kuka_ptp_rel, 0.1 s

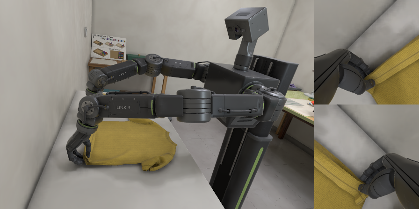R joints 93 13 -115 44 -79 62 -149, 671 -130 30, -36 0 -93, 93 0 -36, 7, tips 12 30 104, 18 49 105, 3 50 105, -10 49 102, -24 51 92. L joints 93 15 -113 46 100 -62 31, 671 139 30, -35 0 -93, -93 0 35, 7, tips 13 -30 104, 18 -50 105, 3 -50 105, -10 -50 102, -24 -51 92. Torso joints 626. Base. Camera 620 701 472, -28 -89 -37, -96 24 15

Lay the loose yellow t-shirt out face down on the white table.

R: PTP_REL {A1 0.04, A2 0.21, A3 0.00, A4 0.33, A5 -0.17, A6 -0.47, A7 0.22}
R: GRIP(15.8)
R: SET_index({index_x 0.4, index_y 1.0, index_z 0.0})
R: SET_middle({middle_x 0.1, middle_y 1.6, middle_z 0.0})
R: SET_ring({ring_x 0.0, ring_y 2.0, ring_z 0.0})
R: SET_little({little_x 0.0, little_y 1.9, little_z 0.0})
L: PTP_REL {A1 0.01, A2 -0.02, A3 0.04, A4 -0.08, A5 -0.10, A6 0.16, A7 0.02}
L: GRIP(17.4)
L: SET_index({index_x 0.3, index_y -1.8, index_z -0.3})
L: SET_ring({ring_x 0.0, ring_y -1.4, ring_z 0.0})
L: SET_little({little_x 0.0, little_y -1.6, little_z 0.0})
